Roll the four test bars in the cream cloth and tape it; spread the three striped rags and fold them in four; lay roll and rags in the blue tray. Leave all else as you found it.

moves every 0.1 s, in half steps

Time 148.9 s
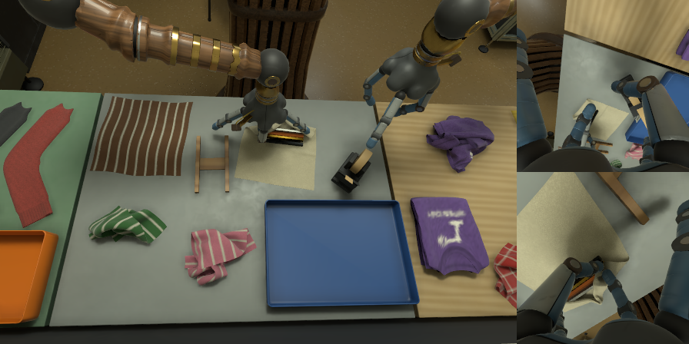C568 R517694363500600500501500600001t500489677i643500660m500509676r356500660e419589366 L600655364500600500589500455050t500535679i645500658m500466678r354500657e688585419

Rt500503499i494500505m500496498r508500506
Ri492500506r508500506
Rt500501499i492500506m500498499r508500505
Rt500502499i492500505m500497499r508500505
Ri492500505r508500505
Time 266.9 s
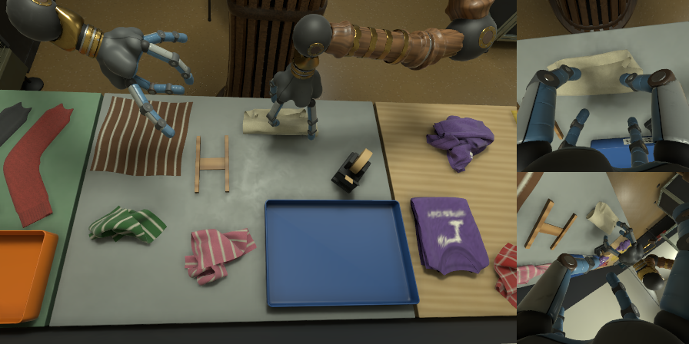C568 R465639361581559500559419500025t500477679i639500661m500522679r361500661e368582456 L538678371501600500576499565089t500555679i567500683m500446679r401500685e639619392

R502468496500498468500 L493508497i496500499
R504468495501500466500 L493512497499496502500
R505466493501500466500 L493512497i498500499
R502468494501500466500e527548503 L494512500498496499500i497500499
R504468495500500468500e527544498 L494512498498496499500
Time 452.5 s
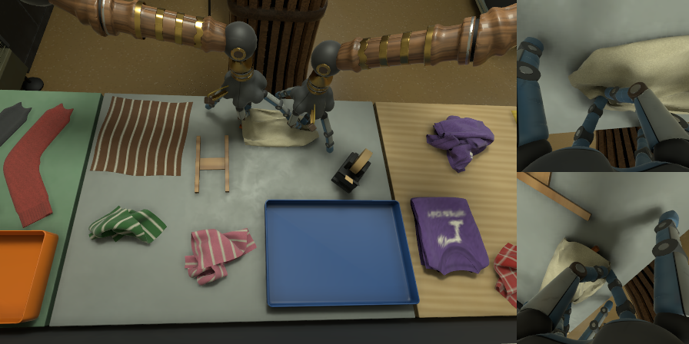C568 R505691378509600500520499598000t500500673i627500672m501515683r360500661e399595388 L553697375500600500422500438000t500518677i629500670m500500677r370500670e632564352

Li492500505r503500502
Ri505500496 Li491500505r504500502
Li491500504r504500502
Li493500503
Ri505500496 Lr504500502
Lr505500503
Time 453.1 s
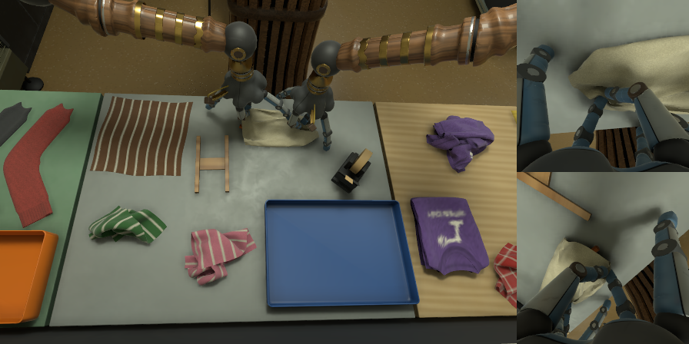C568 R505691378509600500520499598000t500500673i626500673m501515683r360500661e399595388 L553697375500600500422500438000t500518677i616500676m500500677r375500673e632564352

L501500503r505500502
Ri505500497 L504492502
L504486502500498500500t500480488m500530477r503500501
L504480502500496500500t500485492i498500501m500522485r505500502
Ri505500496 L504476502500496500500t500487493m500519487r505500502
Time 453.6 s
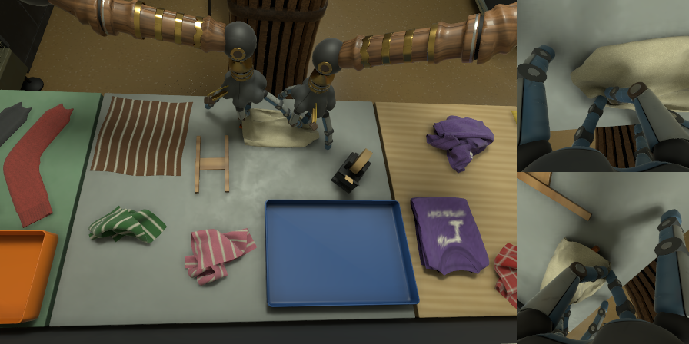C568 R505690378509600500520499598000t500500673i630500671m501515683r359500660e398595388 L554695375501600500423501436000t500519677i616500677m500500678r382500676e633562352

Ri505500496 L502478501t500485491i499500501m500522484
Ri505500496 L502484501500498500500t500483490m500526481r501500500
Ri505500496 Lt500482489m500527479
Lt500487493i499500500m500519487
Lt500488494m500518488
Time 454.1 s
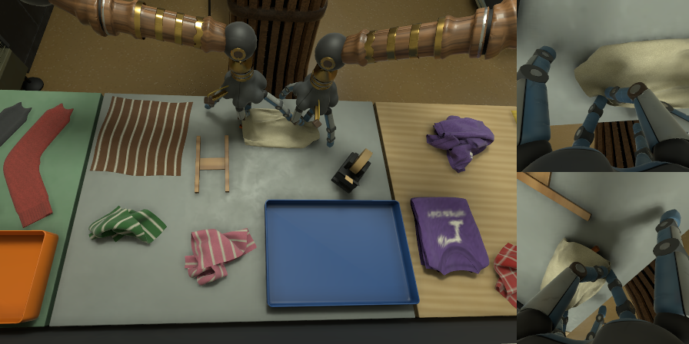C568 R505690378509600500520498598000t500500673i628500671m501515683r360500660e399595388 L554692375501600500424501435000t500518678i615500677m500499678r386500677e634560351

Ri505500496 Li501500500
Lt500488493
Ri505500496 Lm500519488r499500500
hold
Ri505500496
hold
Ri505500496
hold
hold
Ri505500496
hold
hold
Ri505500496
hold
hold
Ri505500497
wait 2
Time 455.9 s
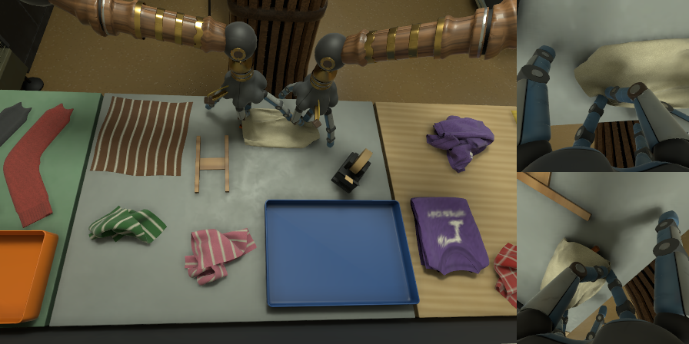C568 R505691378509600500520498598000t500500673i628500672m501515683r360500660e399595388 L554692375501600500424501435000t500519678i615500678m500500678r384500677e634560351

Ri505500496
Ri505500496
Ri505500496
Ri505500496
hold
hold
Ri505500496
hold
Ri505500496
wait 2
Ri505500496
hold
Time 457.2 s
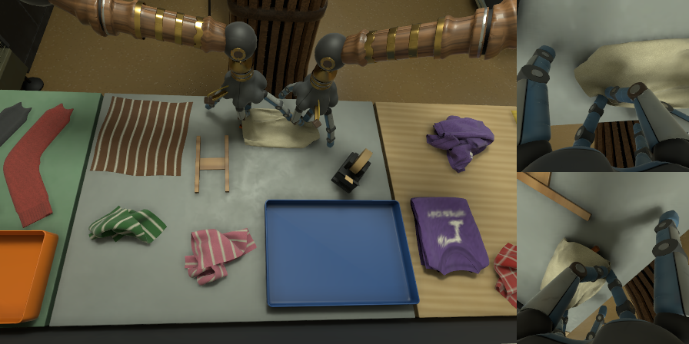C568 R505691378509600500520498598000t500500673i627500672m501515683r360500660e399595388 L554692375501600500424501435000t500519678i615500678m500500678r384500677e634560351

hold
Ri505500496
hold
hold
Ri505500496
hold
hold
Ri505500497
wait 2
Ri505500496
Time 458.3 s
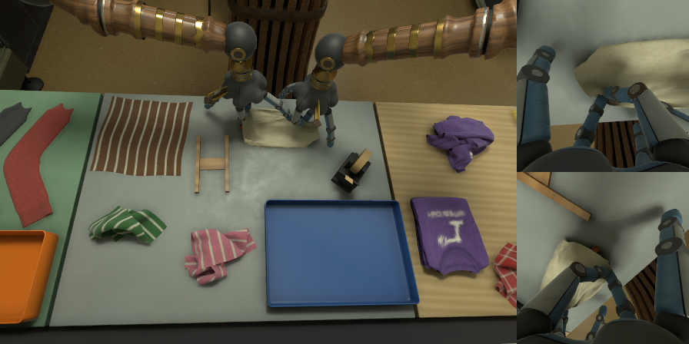C568 R505691378509600500520498598000t500500673i630500671m501515683r360500660e399595388 L554692375501600500424501435000t500519678i615500678m500500678r384500677e634560351

Ri505500496
Ri505500496
Ri505500496
hold
hold
Ri505500496
hold
Ri505500496
hold
Ri505500496
hold
Ri505500496
hold
hold
Ri505500496
hold
hold
Ri505500496
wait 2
Ri505500497
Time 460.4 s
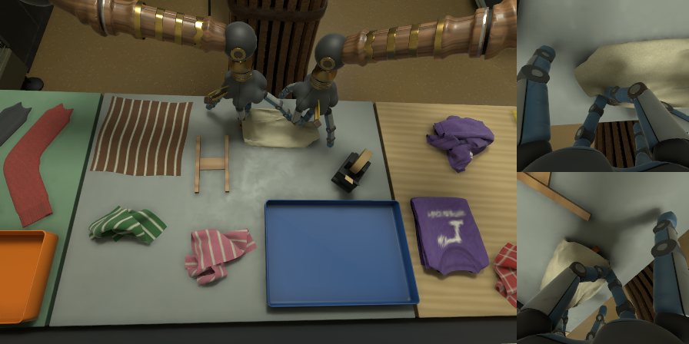C568 R505691378509600500520498598000t500500673i626500673m501515683r360500660e399595388 L554692375501600500424501435000t500519678i615500678m500500678r384500677e634560351

hold
hold
R500492500500496500500i505500496 L500492500
R500486500500492500500i505500496 L501484498
R501482498500490500500i505500496 L500476496
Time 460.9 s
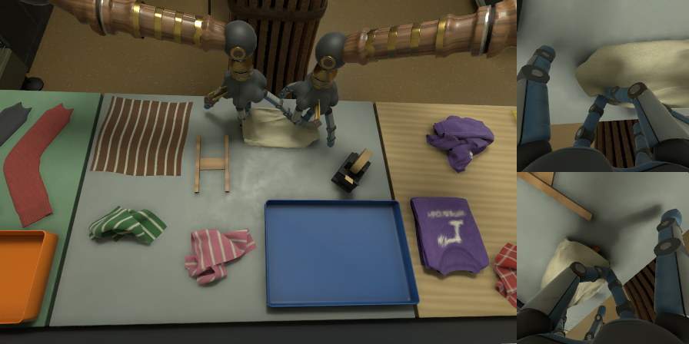C568 R505689377509600500518498598000t500500673i629500671m501515683r360500660e398594387 L554690374501600500424501435000t500519678i615500678m500500678r384500677e634559351

R500478494500488500500i505500496 L500474496
R499474491500488500500 L499472493
R499474491500488500500 L499472491
R499476491500488500500i505500496 L500472489
R500478489500486500500 L500474489
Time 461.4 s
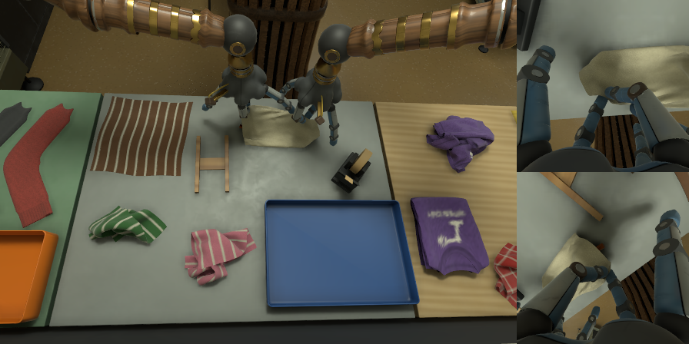C568 R505684375509600501507498600000t500500673i629500671m501515683r360500660e398587383 L553683372501600500424501435000t500519678i615500678m500500678r384500677e635552350

R499480487499486502500i505500496 L498478488500504500500
R498480484498484504500 L497478486500508500500
R501478481498484504500i505500496 L499478482500510500500
R501478477498484506500 L497478481500510500500
R499480476498486506500i505500496 L498480480500508500500
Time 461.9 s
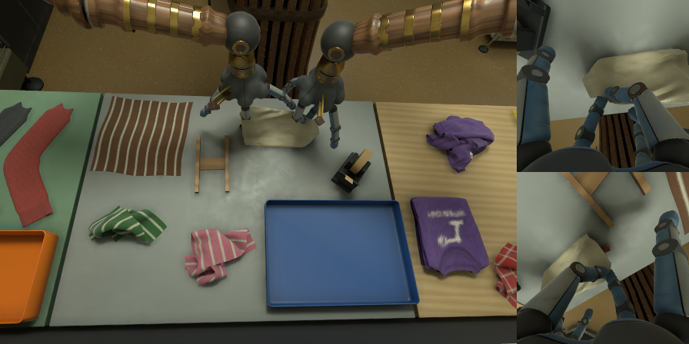C568 R504678370506600501493500600000t500500673i627500672m501515683r360500660e400580376 L553677368501600500420501440000t500519678i615500678m500500678r384500677e634545349

R501480472498486504500 L498482478500508500500
R501482470498486504500 L497482475500510500500
R500484470498484504500i505500496 L498484473499510502500
R499488471498484506500 L498490473499508502500
R501492472498486506500 L497492475500508500500
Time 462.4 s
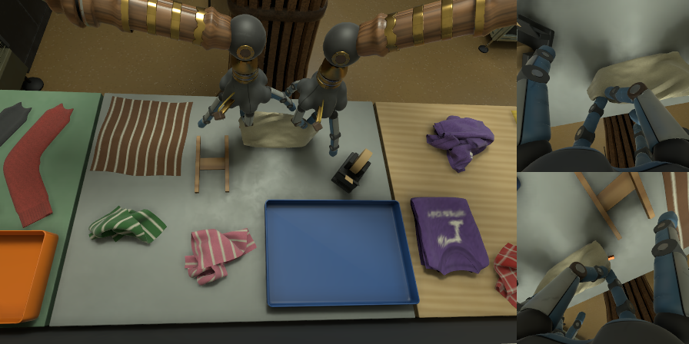C568 R504673361502600500477500597000t500500673i626500673m500515683r360500660e404572369 L552673360500600500415500447000t500519678i615500678m500500678r384500677e633538349

R500496470499490502500i505500496 L497496475498508499500
R500498470500494500500 L498500473498508499500
R500500470500496500500 L496502472500508500500
R500500468498496499500i505500497 L495500470500508500500
R499500467498496499500 L498502469500510500500
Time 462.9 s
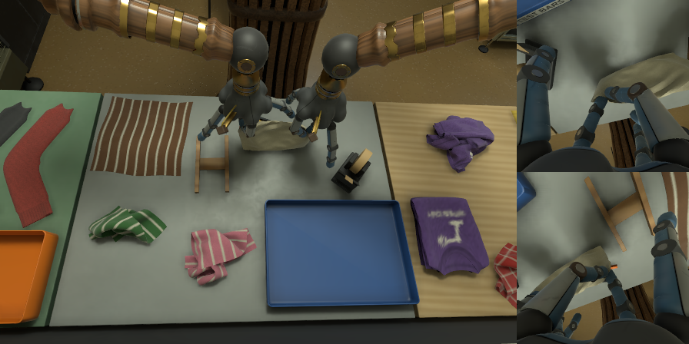C568 R504673352501600500471500596000t500500673i626500673m500515683r360500660e406569366 L551673352501600500411501454000t500519678i615500678m500500678r384500677e630536348

R499500467500496500500 L498502469500510500500
R499500467500496500500i505500496 L497504471499508502500
R500502470500496500500i505500496 L497504471497508501500t500486492m500521486
R500502470498496499500i505500496 L499504471498510499500
R501502470498496499500i505500496 L498504473500510500500
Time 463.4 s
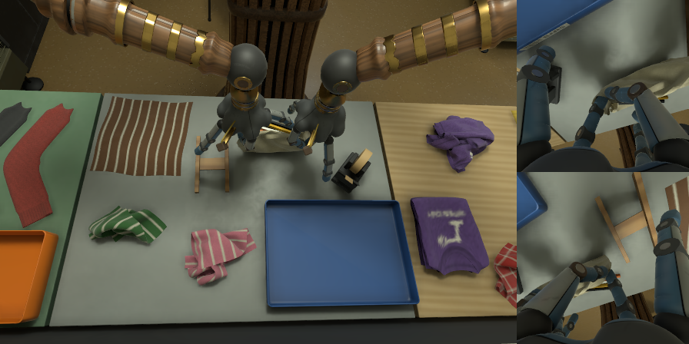C568 R503674344501600500467500594000t500500673i629500671m500515683r360500660e407567364 L550674344500600500408500462000t500519678i615500678m500500678r384500677e628536347

R501506472 L500508474500508500500e491502496
R498512473499498502500 L500514474500506500500e489510495
R498516473i505500496 L499518476499504502500e489516495
R499520476 L498520478497504501500
R500516480i505500496 L500516480498504499500
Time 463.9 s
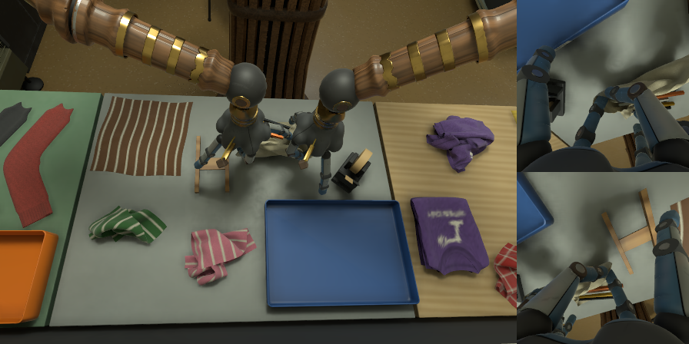C568 R503677335500600500465500594000t500500673i628500671m500515683r360500660e410568363 L549678336500600500405500468000t500519678i615500678m500500678r384500677e626538346

R499514487 L499512487500504500500
R500508494i505500496 L500506496
hold
hold
R499498502i505500496
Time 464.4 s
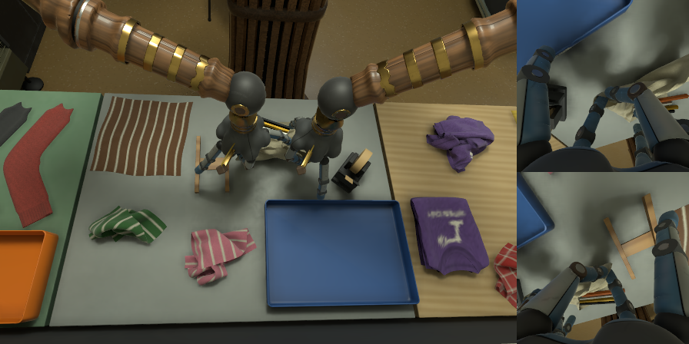C568 R503680333500600500465500594000t500500673i627500672m500515683r360500660e411569362 L549680333500600500405500470000t500519678i615500678m500500678r384500677e625539346

hold
hold
Ri505500496
hold
hold
Ri505500497
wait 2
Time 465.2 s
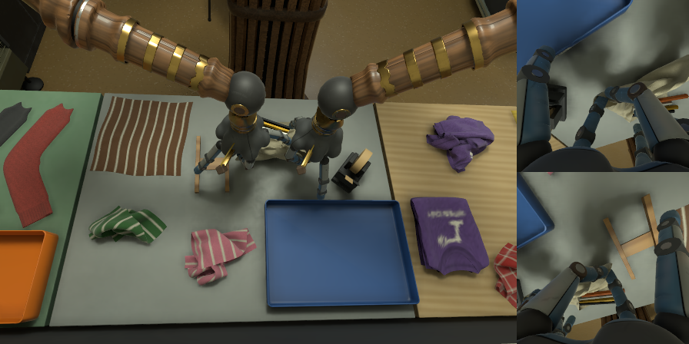C568 R503680333500600499465501594000t500500673i629500671m500515683r360500660e411569363 L549680333500600500405500470000t500519678i615500678m500500678r384500677e625539346

Ri505500496
Ri505500496
Ri505500496
Ri505500496
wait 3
Ri505500496
hold
hold
Ri505500496
hold
hold
Ri505500496
hold
hold
Ri505500496
hold
hold
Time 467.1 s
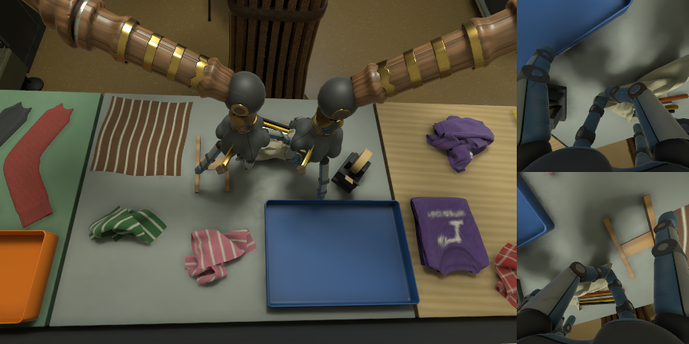C568 R503680333500600499465501594000t500500673i626500673m500515683r360500660e411569363 L549680333500600500405500470000t500519678i615500678m500500678r384500677e625539346

Ri505500496
hold
hold
Ri505500497
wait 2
Ri505500496
Ri505500496
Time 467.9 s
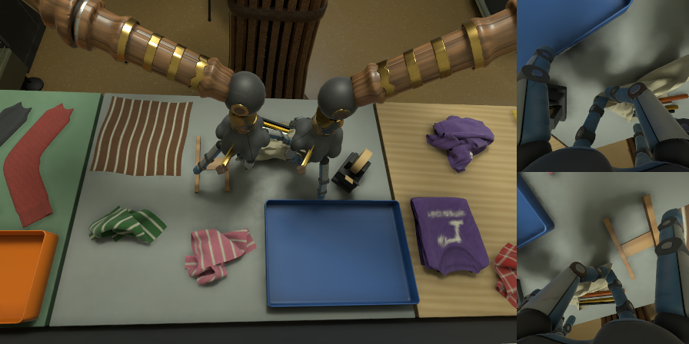C568 R503680333500600499465501594000t500500673i630500670m500515683r360500660e411569363 L549680333500600500405500470000t500519678i615500678m500500678r384500677e625539346

Ri505500496
Ri505500496
hold
hold
Ri505500496
hold
Ri505500496
hold
Ri505500496
hold
Ri505500496
hold
hold
Ri505500496
hold
hold
Ri505500496
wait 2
Ri505500497
hold
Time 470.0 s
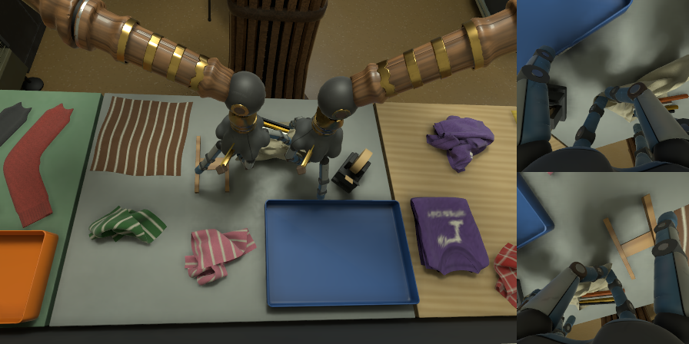C568 R503680333500600499465501594000t500500673i627500672m500515683r360500660e411569363 L549680333500600500405500470000t500519678i615500678m500500678r384500677e625539346

hold
Ri505500496
Ri505500496
Ri505500496
Ri505500496
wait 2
Ri505500496
hold
Ri505500496
hold
Ri505500496
hold
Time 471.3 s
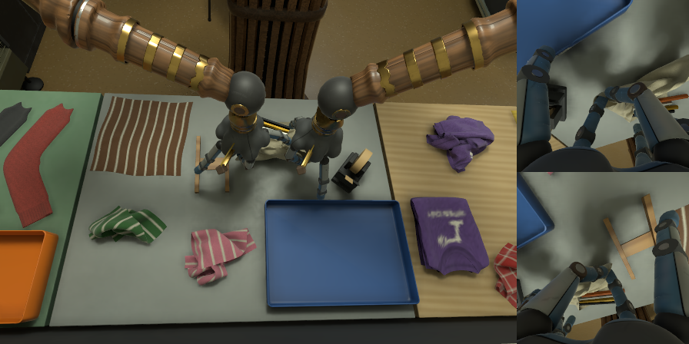C568 R503680333500600499465501594000t500500673i627500672m500515683r360500660e411569363 L549680333500600500405500470000t500519678i615500678m500500678r384500677e625539346

Ri505500496
hold
R502500501 L502500501
R502506496i505500496 L502506494
R499512491 L504512491
R499518487 L504518486
R500522485i505500496 L504522484500498500500
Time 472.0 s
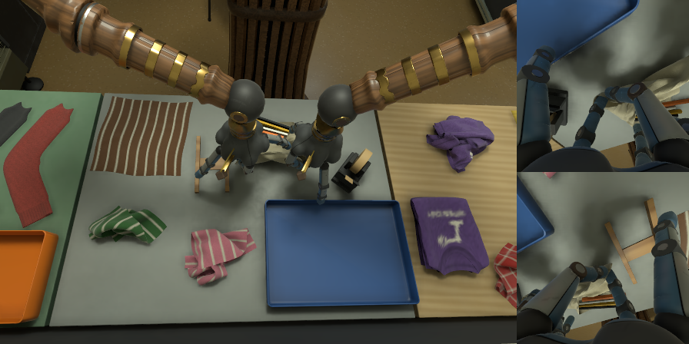C568 R503683330500600500465500594000t500500673i626500673m500515683r360500660e412571362 L550684330500600500405500470000t500519678i615500678m500500678r384500677e625542346

R499522487 L504522486
R500520489 L505520487498498499500
R499520491i505500497 L504520491
R499520493 L505522493497496501500
R500520494 L505522493499496502500
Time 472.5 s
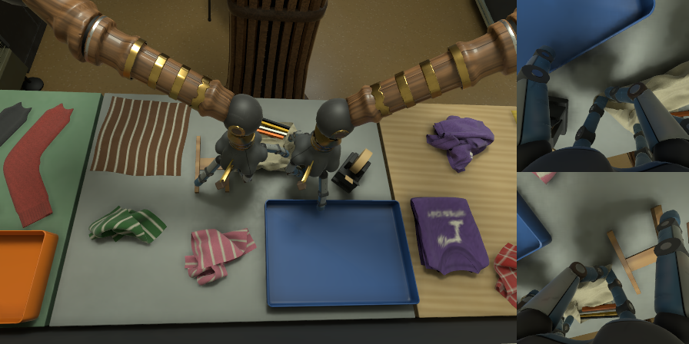C568 R502689327500600500465500594000t500500673i629500671m500515683r360500660e414574362 L551690327500600500406500467000t500519678i615500678m500500678r384500677e624547346

R502518494i505500496 L505520493500496500500
R502514496i505500496 L502516494
R499510497i505500496 L502510496498498499500e490508498
Ri505500496
R499500502
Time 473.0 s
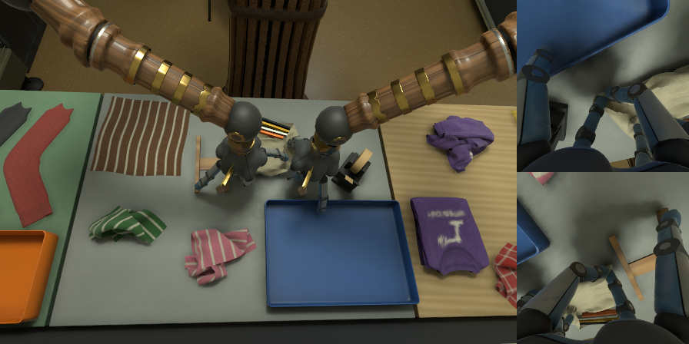C568 R502693325500600500465500594000t500500673i629500671m500515683r360500660e416576362 L551693326501600500406501465000t500519678i615500678m500500678r384500677e623550346

L501498503
Ri505500496
hold
Ri505500496
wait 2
Ri505500496
Rt500484507i516500488m499498495r498500500 Lt500488493i502500498m500517488r498500499
Rt500475508i515500489m499504494 Lt500495496i513500493m500502495r487500493
Rt500470507i513500490m500512494 Lt500503500i517500491m500480502r479500488
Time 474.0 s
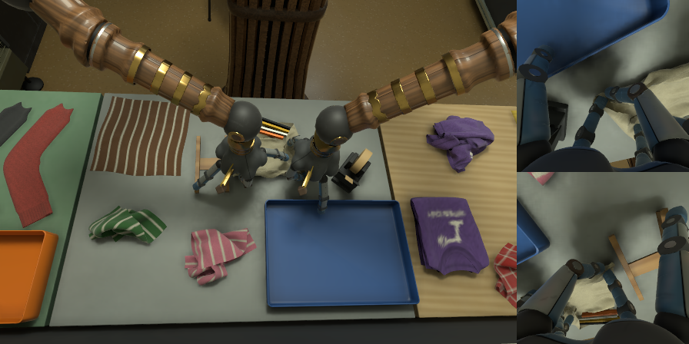C568 R502693325500600499465501594008t500486678i638500665m500513678r357500660e416576362 L551693326501600499406500465000t500518677i619500675m500499678r381500675e623550346

Rt500484501m500513499r497500498 Lt500508502i522500486m500475503r481500488
Rt500497499i505500495m500509502 Lt500509503i517500488m500475502r484500489
Rt500503499m500503503 Li514500489m500487500r489500491
Rt500503499r499500499 Lt500501500r492500494
Ri505500496 Lm500499500
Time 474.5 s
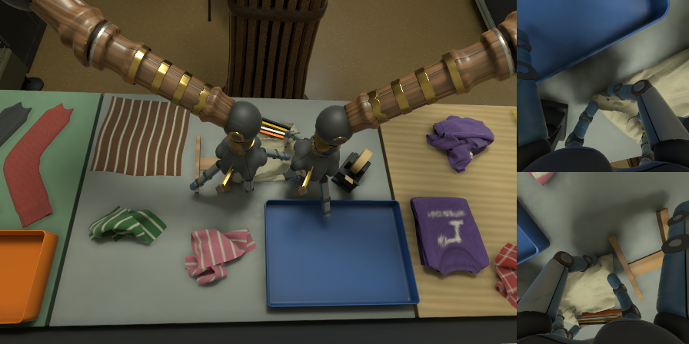C568 R502693325500600499465501594033t500473679i641500662m500526679r354500658e416576362 L551693326501600499406500465032t500526679i645500659m500474679r356500659e623550346

Rt500501500i505500496
hold
L502498501
R500498500
R500496500 L502498501
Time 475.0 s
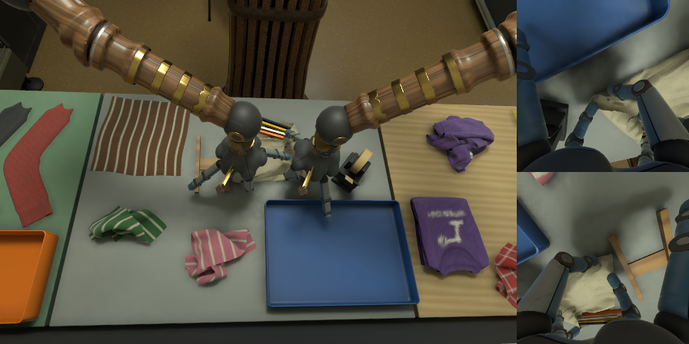C568 R502693325500600499465501594032t500474679i646500658m500526679r354500657e416576362 L551693326501600499406500465032t500526679i646500658m500474679r354500658e623550346

R500496500 L502498501
R498494499 L501494498
R498488499 L499490497
R497480497 L499482497
R495472496 L499474497
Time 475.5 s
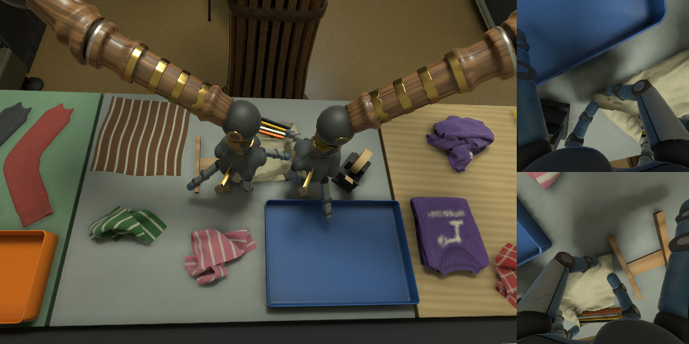C568 R501690324500600499465501594032t500474679i646500657m500526679r354500657e415575362 L551691325501600499406500465032t500526679i646500658m500474679r354500658e623548346

R495468496 L497468497
R495466496 L497464497
R493464495 L495462496e501474498
R492460494 L493460495502500501500e498474499
R489458495 L493458495
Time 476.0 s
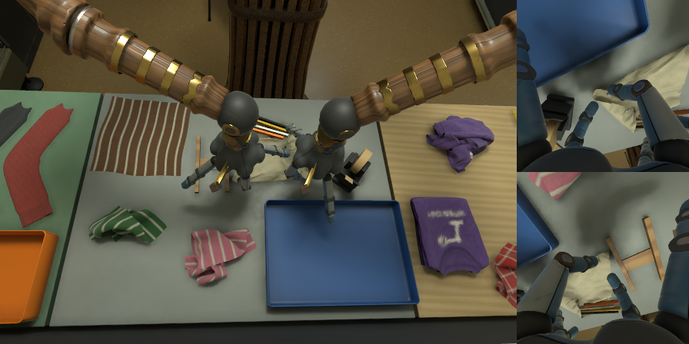C568 R500682323500600499465501594032t500474679i646500657m500526679r354500657e412569362 L550683323501600499406500465032t500526679i646500658m500474679r354500658e624542346

R485454494 L496454494
R486460498 L497460497
R488464497 L495464496
R492476499 L496476498
L500488500
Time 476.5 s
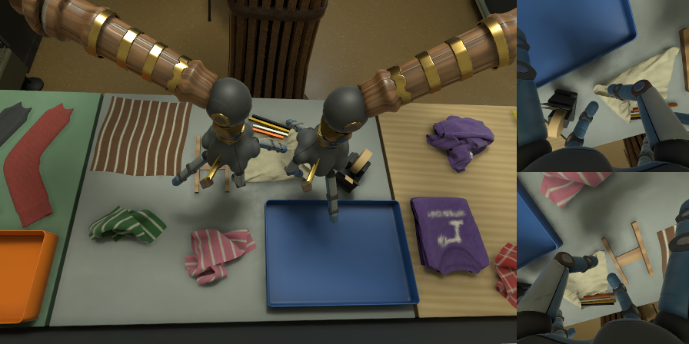C568 R496671321500600499465501594032t500474679i646500657m500526679r354500657e408563363 L548672321500600500406500465032t500526679i646500658m500474679r354500658e625535346

hold
hold
R501498503
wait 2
R501496503
hold
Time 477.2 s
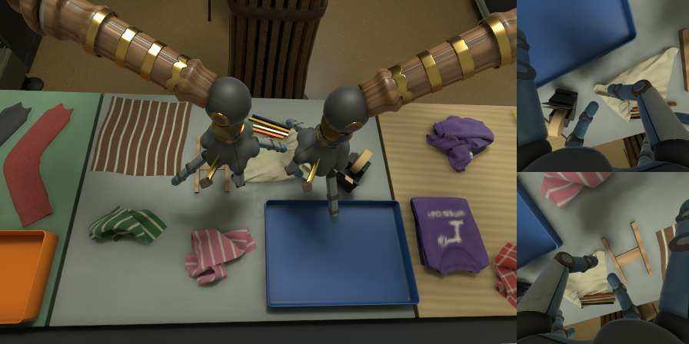C568 R496671321500600499465501594032t500474679i646500657m500526679r354500657e408562363 L549672321500600500406500465032t500526679i646500658m500474679r354500658e625535346

hold
hold
Rt500497501i499500501m500503501r501500501
Rt500479506i491500507m500522506r509500507
Rt500450507i478500515m500551507r522500515
Rt500438503i470500518m500570501r530500519
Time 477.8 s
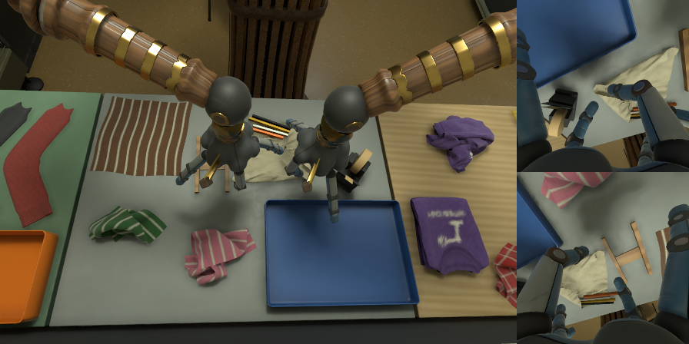C568 R496671321500600499465501594102t500438687i631500668m500559687r368500668e408562363 L549672321500600500406500465032t500526679i646500658m500474679r354500658e625535346

Rt500447496i473500514m500561494r527500514
Rt500464493m500538492
Rt500479494
hold
hold
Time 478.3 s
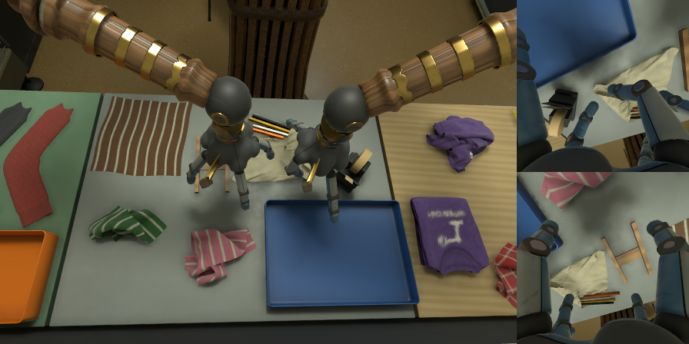C568 R496671321500600499465501594195t500389679i610500679m500609679r390500678e408562363 L549672321500600500406500465032t500526679i646500658m500474679r354500658e625535346

Rt500500499
R498498504500502500500t500508500i495500500m500495500r506500500 L500498506
R491494507500506500500t500514500i489500500m500490500r512500500 L498500514500502500500
R481490509500512500500i489500500m500489500r512500500 L495500524500506500500
R473488513500516500500t500508500i489500500m500490500r511500500 L493502532500508500500
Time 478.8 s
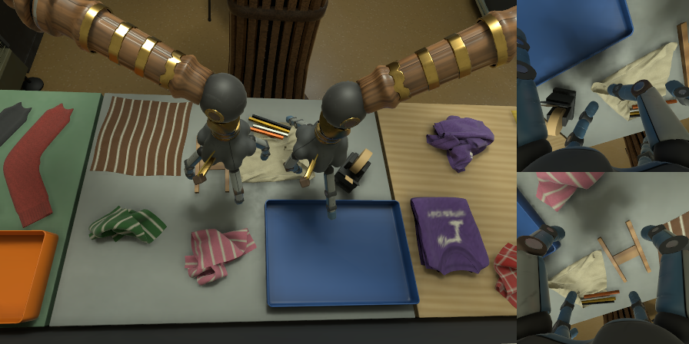C568 R493670322500600499471501596176t500402679i598500679m500598679r403500679e405562365 L548672324500600500405500468032t500526679i646500658m500474679r354500658e625535346

R468488515500520500500t500505500i496500500m500497500r505500500 L492502536498508499500
R467488517500520500500t500505500i496500500m500497500r504500500 L491502537500508500500
R467488517500522500500t500498500m500498500r504500500 L493504538500508500500e490504498
R470488520500522500500t500504501i484500501m500484501r517500501 L493506538500508500500e486504496
R473490519502520501500t500500499i499500499m500498499r500501500 L493506538500508500500e491506496
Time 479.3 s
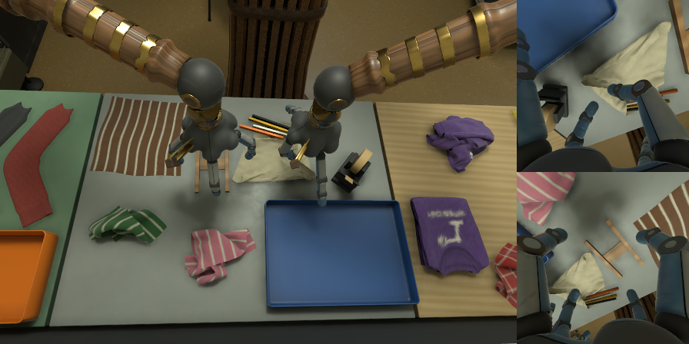C568 R485667326501600499489501599166t500406680i590500680m500591680r412500679e397562372 L546673333501600500403501474032t500526679i646500658m500474679r354500658e624535346

R475492518502518501500t500507500i492500501m500493501r506500501 L493504534500508500500e493508497
R482494516500522500500t500500499i507500499m500506499r492500499 L494504530500506500500e493506497
R486498518500528500500 L495506528500506500500e491506496
R489498517500532500500 L496506526
R487498516500534500500t500499500r497500500 L496508526500504500500
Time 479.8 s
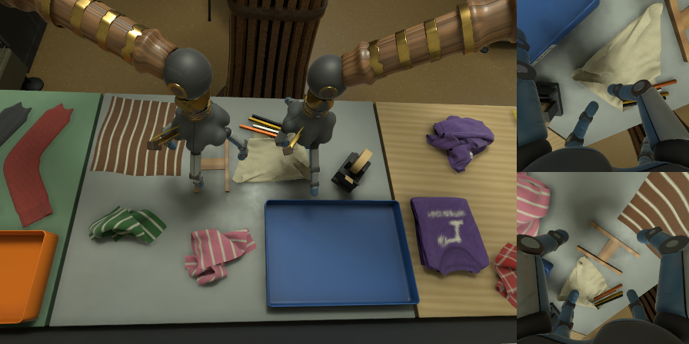C568 R479666331501600499517501599164t500408679i592500679m500592679r409500679e391563378 L543675341501600499402501480032t500526679i646500658m500474679r354500658e622536345

R489498517502534501500 L496510526502504501500
R490500518502532501500 L496512524502504501500
R492500518500530500500 L496512524500504500500
R490498518500528500500 L496512524500504500500
R490498518500528500500e493506512 L495512524499504502500
